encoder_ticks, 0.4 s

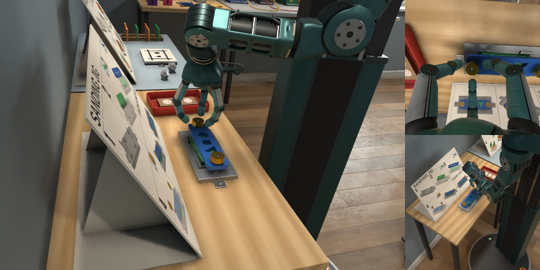R joints 98 9 84 -40 -96 -87, -33 -332 63, 1 0 -100, 97 -23 1, 46, tips 0 -31 153, 27 15 152, -27 16 152. Torso joints 835. Base. Camera 673 -388 432, -86 8 -51, 5 100 9
3158,2150,3001,1598,959,1057,46,0,-31,153,27,15,152,-27,16,152,835,0,0,2048

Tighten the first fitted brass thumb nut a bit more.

3107,2077,3157,1572,984,968,44,0,-30,152,27,15,153,-26,15,152,835,0,0,2048
